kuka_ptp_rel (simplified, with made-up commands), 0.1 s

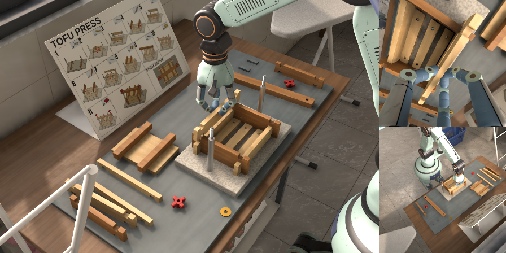R joints -3 13 105 0 56 3, 417 20 117, -9 0 -100, 100 -1 -9, 7, tips 0 -16 146, 7 7 143, -6 7 144. Torso joints 181. Base. Camera -28 767 848, 43 -60 -68, -81 -59 1

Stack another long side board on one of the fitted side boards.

PTP_REL {A1 -0.01, A2 0.20, A3 0.05, A4 0.00, A5 -0.24, A6 0.01}
GRIP(0.0)
